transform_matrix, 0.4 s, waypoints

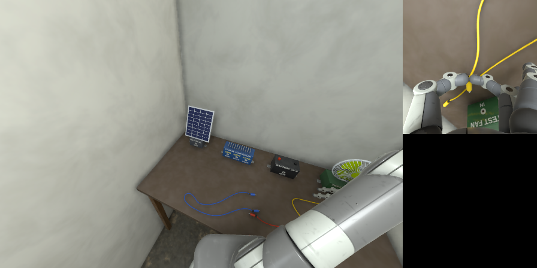R 332 -581 992, 1 -1 -100, 80 60 0, 1, tips 0 -15 158, 30 116 164, 0 9 161, -30 116 164. Base. Camera 25 159 1771, 76 3 -65, 3 -100 0
matrix: -0.602 0.798 0.006 0.332 0.798 0.602 -0.013 -0.581 -0.014 -0.003 -1.000 0.992; gripper: 0.001; thumb: 0.000 -0.015 0.158; index: 0.030 0.116 0.164; middle: 0.000 0.009 0.161; ring: -0.030 0.116 0.164
base: 0.000 0.000 0.000

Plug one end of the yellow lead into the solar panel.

matrix: -0.563 0.826 -0.002 0.349 0.826 0.563 0.002 -0.480 0.003 -0.001 -1.000 1.012; gripper: 0.000; thumb: 0.000 -0.011 0.156; index: 0.030 0.117 0.163; middle: 0.000 0.003 0.157; ring: -0.030 0.117 0.163
base: 0.000 0.000 -0.001
